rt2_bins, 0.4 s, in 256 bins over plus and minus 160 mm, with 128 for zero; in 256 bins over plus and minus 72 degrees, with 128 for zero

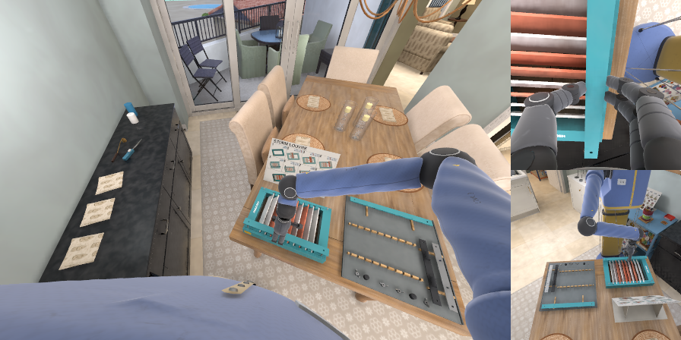R 479 25 101, -1 -1 -100, -100 2 1, 28, tips 0 -27 176, 15 24 178, -15 24 178. Base. Camera 130 23 975, 61 23 -76, 35 -94 0

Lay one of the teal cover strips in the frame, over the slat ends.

0 121 128 128 128 128 129 233 128 128 128 128 127 127 128 128 128 128 128 128
